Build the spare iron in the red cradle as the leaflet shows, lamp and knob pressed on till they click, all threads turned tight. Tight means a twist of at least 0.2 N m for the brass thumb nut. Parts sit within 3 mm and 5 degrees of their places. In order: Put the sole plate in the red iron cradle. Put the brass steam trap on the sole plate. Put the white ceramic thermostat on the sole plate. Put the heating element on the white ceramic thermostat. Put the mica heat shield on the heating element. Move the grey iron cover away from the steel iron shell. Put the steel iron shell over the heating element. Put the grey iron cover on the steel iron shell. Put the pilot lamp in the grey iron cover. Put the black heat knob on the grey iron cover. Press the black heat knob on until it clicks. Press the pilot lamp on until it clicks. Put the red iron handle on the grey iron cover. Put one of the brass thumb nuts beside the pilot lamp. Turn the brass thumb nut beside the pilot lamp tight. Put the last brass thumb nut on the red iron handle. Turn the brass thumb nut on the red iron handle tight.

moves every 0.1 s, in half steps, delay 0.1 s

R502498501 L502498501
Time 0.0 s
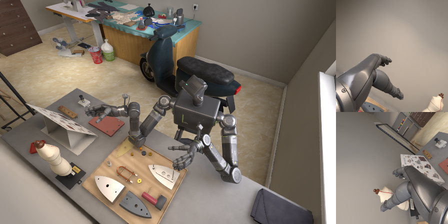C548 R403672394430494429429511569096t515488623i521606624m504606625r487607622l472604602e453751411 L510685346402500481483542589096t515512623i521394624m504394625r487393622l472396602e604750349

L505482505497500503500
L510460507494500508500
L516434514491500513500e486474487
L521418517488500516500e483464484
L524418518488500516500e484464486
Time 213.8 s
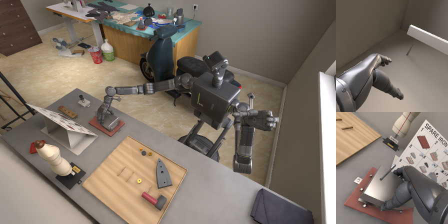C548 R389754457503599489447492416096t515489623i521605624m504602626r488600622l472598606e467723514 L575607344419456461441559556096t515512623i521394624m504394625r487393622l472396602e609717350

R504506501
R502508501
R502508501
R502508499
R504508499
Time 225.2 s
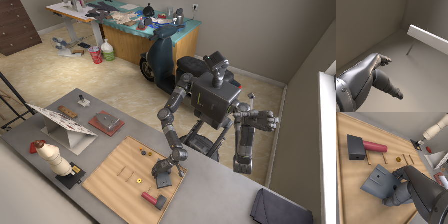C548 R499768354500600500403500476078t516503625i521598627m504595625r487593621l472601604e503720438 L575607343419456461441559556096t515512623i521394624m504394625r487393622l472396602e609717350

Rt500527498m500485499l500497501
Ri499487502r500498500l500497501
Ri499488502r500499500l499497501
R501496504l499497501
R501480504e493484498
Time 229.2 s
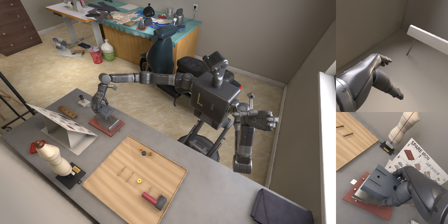C548 R387726459500600500450500413078t515502625i521597627m504594625r488591622l473590609e462696517 L575607344419456461441559556096t515512623i521394624m504394625r487393622l472396602e609717350

hold
hold
hold
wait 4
R506494498
hold
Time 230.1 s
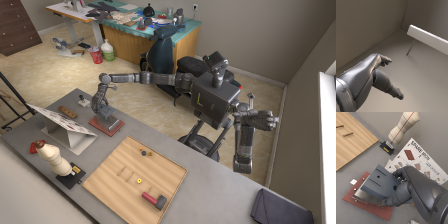C548 R387726459500600500450500413078t515502625i521597627m504594625r488591622l473590609e462696517 L575607344419456461441559556096t515512623i521394624m504394625r487393622l472396602e609717350

hold
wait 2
R506500498
R508504498502500501500
R506508498
R504508499
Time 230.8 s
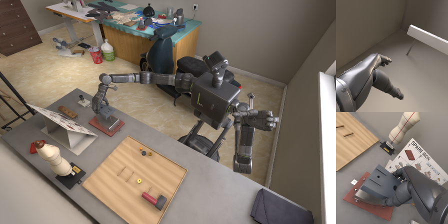C548 R387726458500600501450500413078t515502625i521597627m504594625r488591622l473591609e462697518 L574607344419456461441559556096t515512623i521394624m504394625r487393622l472396602e609717350

R504510499
R504508499
R504506499i500489502m501486500r499498500
R504502499
hold
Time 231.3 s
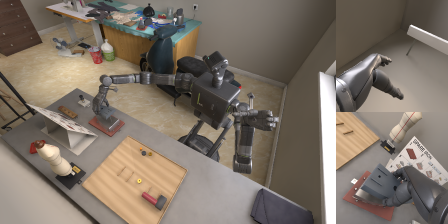C548 R387729458500600501450501414078t515502625i520597627m504594625r488591622l472591609e462698518 L574607344419456461441559556096t515512623i521394624m504394625r487393622l472396602e609717350

hold
R504516499
R504534499
R504548499501500502500
R504548501e504514513
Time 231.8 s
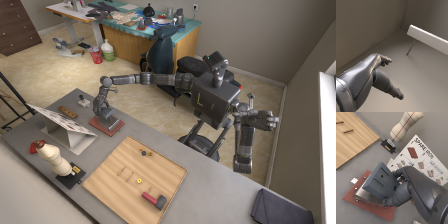C548 R387732458500600501450501414078t514503625i520598627m504594626r487590622l472591609e462700518 L575607344419456461441559556096t515512623i521394624m504394625r487393622l472396602e609717350

R504546501
R504558501t503529499i500488502m500489499r501501500
R502556501
Rt506529499r501499500
hold
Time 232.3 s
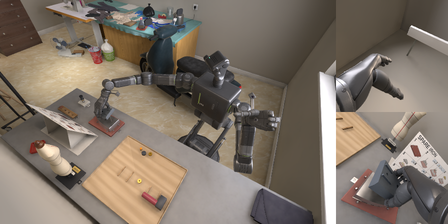C548 R388739458498600500450498414077t510505624i520600626m504593625r487591622l472591609e463702520 L576607344419456461441559556096t515512623i521394624m504394625r487393622l472396602e610718350

hold
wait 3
R501520504
R501514504
R501504504
R501496504
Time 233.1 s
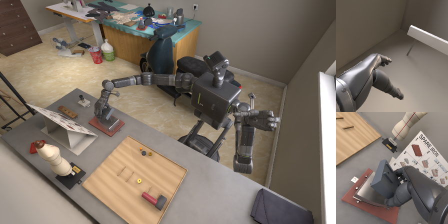C548 R388739458498600500450499413075t511506624i521600626m504594625r488591622l472591609e463702520 L575607344419456461441559556096t515512623i521394624m504394625r487393622l472396602e609718350

R501484504
R501472502
R502462501
R504462501t501525499r500497500
R504474501
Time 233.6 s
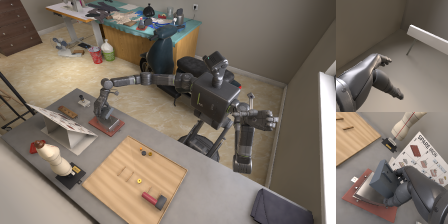C548 R387735458499600501450500413076t513506624i521600626m504593626r488591622l472591609e463700519 L574607344419456461441559556096t515512623i521394624m504394625r487393622l472396602e609717350

Rt500525499
hold
hold
hold
R504470499t500525499
R507442496
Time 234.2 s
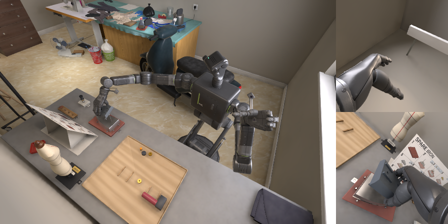C548 R387732458499600501450500414076t512506624i521600626m504593626r487591622l472591609e462699519 L574607344419456461441559556096t515512623i521394624m504394625r487393622l472396602e609717350

R517420485501500502500
R530422473501500504500
R547440453502500506500
R560468439504500507500
R568496431505500509500e503506510
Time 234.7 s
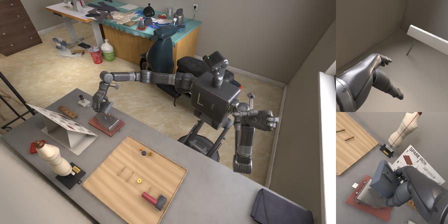C548 R392718454497600502450500414076t511506624i521600626m504593626r487591622l472591609e462695518 L575607344419456461441559556096t515512623i521394624m504394625r487393622l472396602e609717350

R568512431502500508500t500525499r501497500e503506510
R568520433502500508500
R568522433502500508500
R568522431502500508500
R567522429502500508500
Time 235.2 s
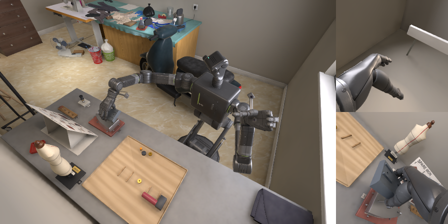C548 R408720437490599505450499414076t510506624i521600626m504593626r488591622l472591609e462697519 L575607344419456461441559556096t515512623i521394624m504394625r487393622l472396602e609717350

R568522431504500507500
R568520431504500507500
R568520431502500508500
R566522433502500508500e496504457
R566522433502500508500e498508449
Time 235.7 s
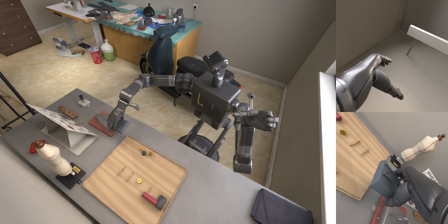C548 R424726420483598507449498414076t510506624i521600626m504593626r488591622l472591609e461700511 L575607344419456461441559556096t515512623i521394624m504394625r487393622l472396602e609717350

R566520433502500508500e499506444
R568522431502500508500
R566522433504500507500
R566522431504500507500
R568522431502500508500
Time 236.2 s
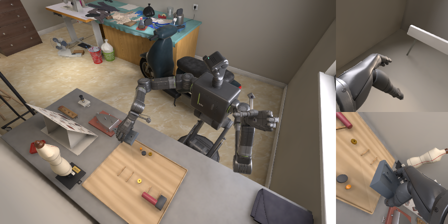C548 R439733403477597510449497414076t510506624i521600626m504593626r488591622l472591609e461702497 L575607344419456461441559556096t515512623i521394624m504394625r487393622l472396602e609717350

R566524433503500510500
R566522433503498510500
R564522434502500508500
R564522434502500508500e528504421
R565526436502500508500e532504422
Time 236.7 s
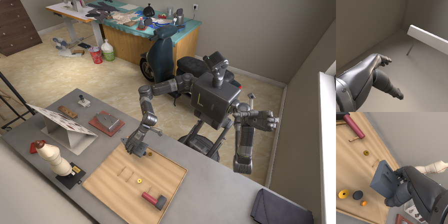C548 R455739386470595512450495414076t510506624i521600626m504593626r488591622l472591609e466705479 L575607344419456461441559556096t515512623i521394624m504394625r487393622l472396602e609717350

R563532436502500508500e536508423
R556546442502500508500
R548560451502500506500
R536574465501500504500
R523580479501500502500
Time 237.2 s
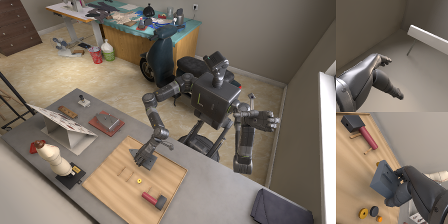C548 R469749371464592515450494414076t510506624i521600626m504593626r488591622l472591609e474709461 L575607343419456461441558556096t515512623i521394624m504394625r487393622l472396602e609717350

R512574490
R504558499t502525499m501489499
R502532501
R501512504
R501498502
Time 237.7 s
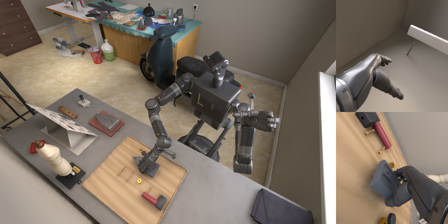C548 R473765368464592515450495414076t510506624i521600626m505593626r488591622l472591609e479717458 L575607343419456461441559556096t515512623i521394624m504394625r487393622l472396602e609717350

hold
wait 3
R497498505
hold
hold
hold
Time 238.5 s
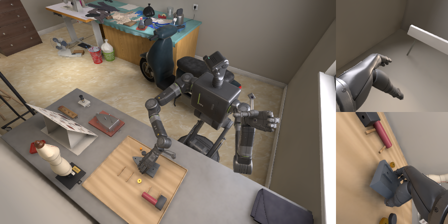C548 R472766368464592515450494414076t511506624i521600626m505593626r488591622l472591609e479717459 L575607343419456461441559556096t515512623i521394624m504394625r487393622l472396602e609717350

hold
R501500502
R499506502t503525499r500497500
R499510502e501498498
R501510502
R501506502
hold
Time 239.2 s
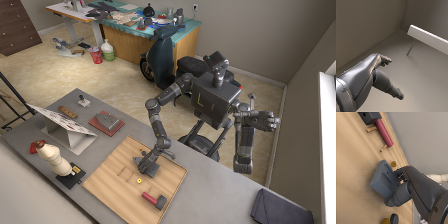C548 R472768368464592515450494414076t512506624i521600626m505593626r488591622l472591609e479717459 L575607343419456461441559556096t515512623i521394624m504394625r487393622l472396602e610717350

R501496502
hold
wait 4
Rt501524499i499487502m500490499
R499498504t500511500i499494501m500495499r500499500l500501500
Rt500499500i500501500m500501500r500501500l500501500
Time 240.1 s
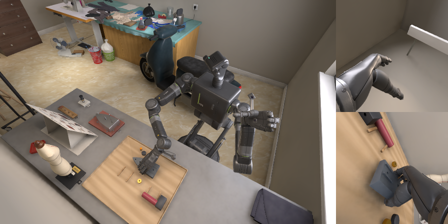C548 R472768368464592515450494414075t512506624i521599626m505593626r488591622l472591609e479717458 L575607343419456461441559556096t515512623i521394624m504394625r487393622l472396602e609717350

Ri500502500
Rt500498500i500502499m500501500r500502500l500501499
Rt500499500i500501500m500502500r500502500l500503499
Rt500498500i500502499m500503500r500504500l500504498
R501498502t502488499i500511494m500509500r500510500l500508496
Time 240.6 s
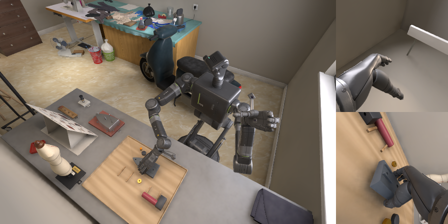C548 R472768368464592515450494414082t512501624i521601626m505596625r488593622l473592608e479718459 L575607343419456461441559556096t515512623i521394624m504394625r487393622l472396602e610717350

Rt503483498i501517491m499510500r500510500l500511495
Rt504485497i500513492r500510500
Rt502495499i500504498r500506499l499509496
Ri500496503l499505497
Rt500503501i500494504
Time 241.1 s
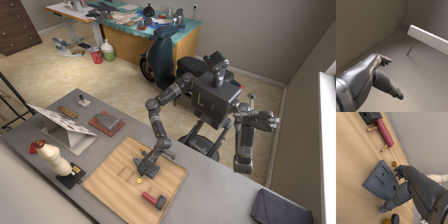C548 R472768368464592515450494414096t515485622i521615618m504606626r488607622l473603603e479718459 L575607343419456461441559556096t515512623i521394624m504394625r487393622l472396602e610717350

Ri500494504
Ri500495503
Ri500495502
hold
hold
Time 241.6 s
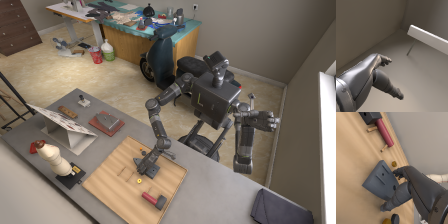C548 R472768368464592515450494414096t515488623i521607624m504606626r488607621l472605602e479718459 L575607343419456461441559556096t515512623i521394624m504394625r487393622l472396602e610717350

hold
Ri500501500
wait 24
R501494502495500491500
R500492500492500479500
R498490501488500472500
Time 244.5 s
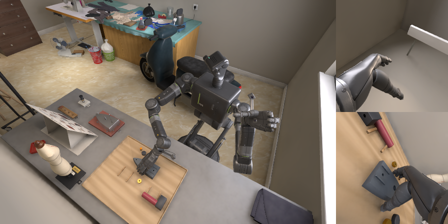C548 R472768368467593513450495414096t515488623i521607624m504606626r488607621l472605602e479718459 L575607343419456461441558556096t515512623i521394624m504394625r487393622l472396602e610717350

R498490501488502472500
R499494502488502472500
R498496501488502472500
R498502501488500472500
R500502500488500474500
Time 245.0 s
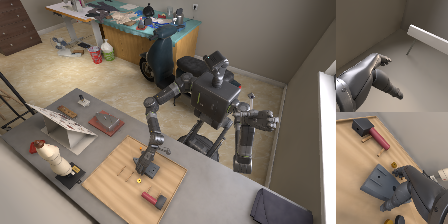C548 R473767367490599504448499414096t515488623i521607624m504606625r488607621l472605602e476719464 L575607343419456461441559556096t515512623i521394624m504394625r487393622l472396602e610717350

R499502502
hold
R501498502498500499500
hold
hold
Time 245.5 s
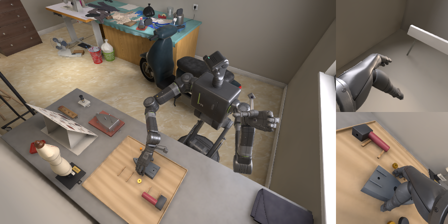C548 R473768367500600500448500414096t515488623i521607624m504606625r488607621l472605602e475721467 L575607343419456461441559556096t515512623i521394624m504394625r487393622l472396602e610717350

R501498502
hold
hold
R502500501
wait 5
Rt500508502i500498501m500498500r500499501
Rt500511502i500496502m500495500r500496501l500498501
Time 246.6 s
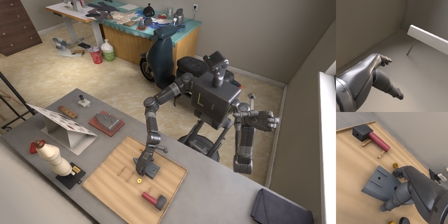C548 R473768367500600500448500414096t515488623i521607624m504606625r488607621l472605602e475721467 L575607343419456461441559556096t515512623i521394624m504394625r487393622l472396602e610717350

hold
Rt500506500i500497501m500495500r500495500
Rt500504500i500495501m500495500r500496500
Rt500499500i500494500m500495500r500496500
Rm500495500r500496500l500504498
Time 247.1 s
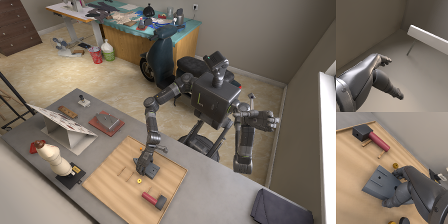C548 R473768367500600500448500414087t515499624i521602625m504600625r488601622l472603602e475721467 L575607343419456461441559556096t515512623i521394624m504394625r487393622l472396602e610717350

Ri500502500m500495500r500496500
Rm500495500r500496500
Rm500495500r500496500
Rt500505501i500498501m500499500r500496500l500498501
Rt500521501i500490502m500496500l500497502
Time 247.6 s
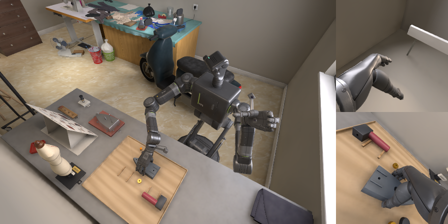C548 R473768367500600500448500414086t515496624i521601626m504593625r488596622l472607600e475721467 L575607343419456461441559556096t515512623i521394624m504394625r487393622l472396602e610717350

Rt501536499i499482502m500493499
Rt501539497i499482502m500488499
Rl500499501
Ri500483502l500499501
Ri500483502
hold
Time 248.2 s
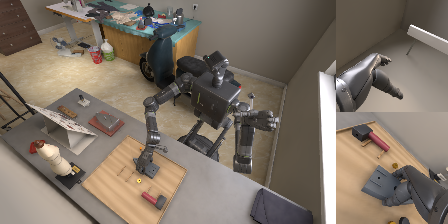C548 R473768367500600500448500414079t515500625i520596627m504593625r488593622l472604603e475721467 L575607343419456461441559556096t515512623i521394624m504394625r487393622l472396602e610717350

Rt503538497l500498501
hold
R501492504l500498501
R501474504l500497501
R494450508
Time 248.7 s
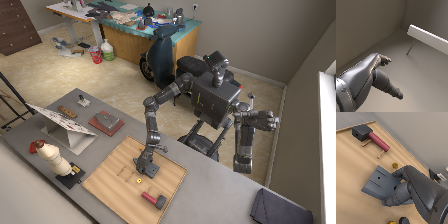C548 R474768367500600500448500414079t515500625i521596627m504593625r488593622l472599605e475721467 L575607343419456461441559556096t515512623i521394624m504394625r487393622l472396602e610717350

R484424517l500497501e480460510
R465418537l499497501
R446426559l499500500
R431442578
R424450584
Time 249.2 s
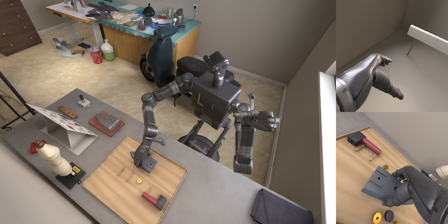C548 R468753373500600500448500415079t515500625i521596627m504593625r488593622l473590609e470714473 L575607343419456461441558556096t515512623i521394624m504394625r487393622l472396602e610717350

R425456586
R425458586e476474577
R426458583
R426456583
R424456584
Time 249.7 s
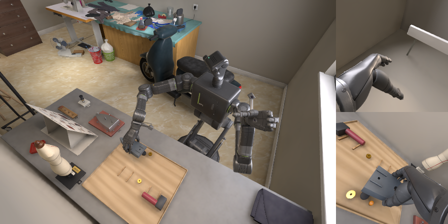C548 R449742393500600500448500415079t515500625i521596627m504593625r488593622l473591609e463709492 L575607344419456461441559556096t515512623i521394624m504394625r487393622l472396602e610717350

R422456585
R424456584
R426458583
R426458583
R424456584e500474546
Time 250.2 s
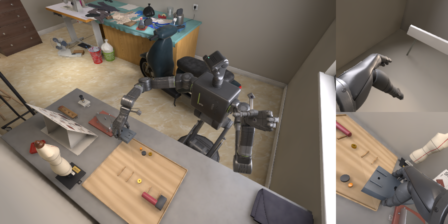C548 R430732414500600499448500414079t515500625i521596627m504593625r488593622l473591608e462704508 L575607344419456461441559556096t515512623i521394624m504394625r487393622l472396602e610717351

R426456583
R426456583
R427456581
R425456581
R426458583
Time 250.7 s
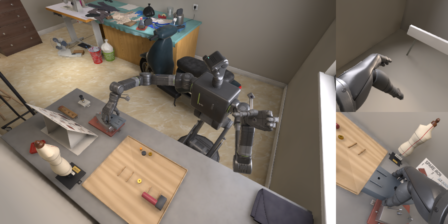C548 R410723434500600499448500414079t515500625i521596627m504593625r488593622l473592608e462699517 L575607344419456461441559556096t515512623i521394624m504394625r487393622l472396602e609717350

R424460584
R429478580
R434508575
R450536558
R472552533e502512508
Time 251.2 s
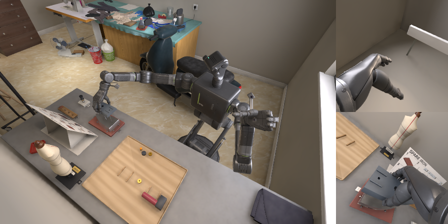C548 R392717454500600499448500414079t515500625i521596627m504593625r488593622l473592608e462695517 L575607344419456461441559556096t515512623i521394624m504394625r487393622l472396602e609717350

R491544513e503512512
R501524504
hold
Rt504537497
hold
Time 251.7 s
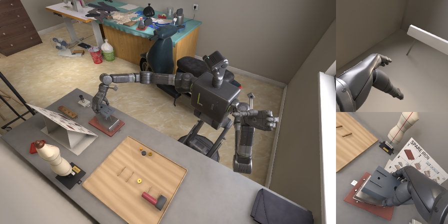C548 R388726458500600500448500415079t515500625i521596627m504593625r488593622l472592608e462697518 L575607344419456461441559556096t515512623i521394624m504394625r487393622l472396602e610717350

hold
hold
R503494497
R505494496
R505494496
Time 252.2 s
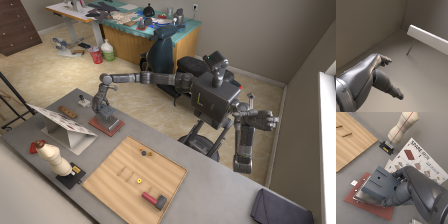C548 R388726458500600500448500415079t517500625i521596627m504593625r488593622l472592608e462697518 L574607344419456461441559556096t515512623i521394624m504394625r487393622l472396602e609717350

Rt501537497
hold
hold
hold
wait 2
R502498499498498499500
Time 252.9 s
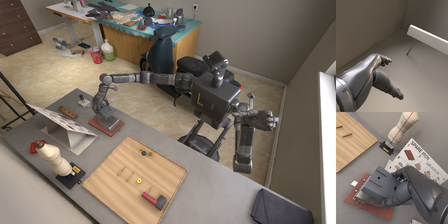C548 R388726458500600500448500415079t516500625i521596627m504593625r488593622l472592608e462697518 L575607344419456461441559556096t515512623i521394624m504394625r487393622l472396602e609717350

R500502500497498497500
R500502500497498497500
hold
R502496501
hold
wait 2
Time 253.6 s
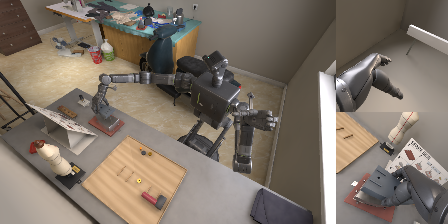C548 R388727458502600498449499414079t516500625i521596627m504593625r488593622l472592608e462697517 L575607344419456461441559556096t515512623i521394624m504394625r487393622l472396602e609717350

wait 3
R504498501t500537497i499484502m500489500
R502502501
R502508499
R502510499
R504506499
hold
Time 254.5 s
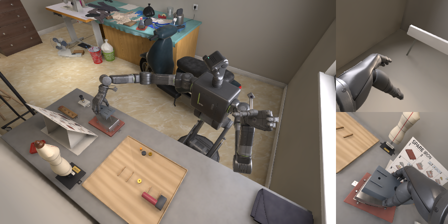C548 R387729458502600498449499414079t514501625i520596627m504593626r488593622l472592608e462698517 L575607344419456461441559556096t515512623i521394624m504394625r487393622l472396602e609717350

hold
hold
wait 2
R504498501501500502500t503537497i500484501
R504502501501502504500
R504506501501504504500
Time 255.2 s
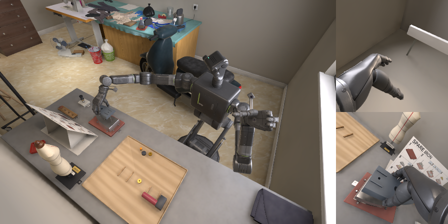C548 R388729458502600498449499414079t514501625i520596627m504593626r488593622l472592608e462698518 L574607344419456461441559556096t515512623i521394624m504394625r487393622l472396602e609717350

R504508501
R504508501
R502506501
R502506499
R502506501
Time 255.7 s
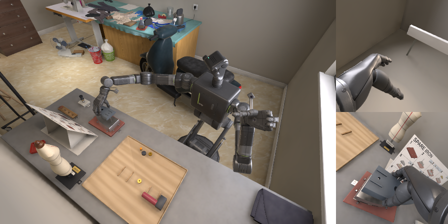C548 R388732458500600499448499415079t515500625i521596627m504593626r488593622l472592608e463700520 L575607344419456461441559556096t515512623i521394624m504394625r487393622l472396602e609717350

R504508501
R504508501
R502504499
hold
hold
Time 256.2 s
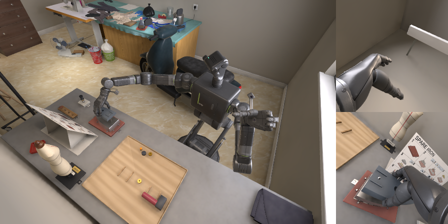C548 R388734458500600499448499415079t515500625i521596627m504593626r488593622l472592608e463701520 L575607344419456461441559556096t515512623i521394624m504394625r487393622l472396602e609717350

hold
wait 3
R504514499
R504532499
R504542501
R502536501t504537497i499484501
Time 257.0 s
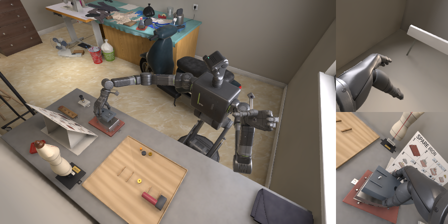C548 R388738458500600499448499415079t515501625i521596627m504593626r488593622l472592608e463702520 L575607344419456461441559556096t515512623i521394624m504394625r487393622l472396602e610717350

R504522499
R504508499
hold
R502494499500500500500
hold
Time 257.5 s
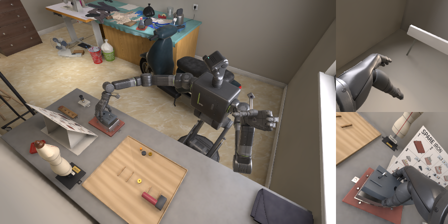C548 R388743458500600499448499415079t516500625i520596627m504593626r488593622l472592608e463705521 L575607344419456461441559556096t515512623i521394624m504394625r487393622l472396602e609717350

hold
hold
Rt501537497i500484501
R502496501500500500500
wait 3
R502498499500498500500
R502502499501496502500
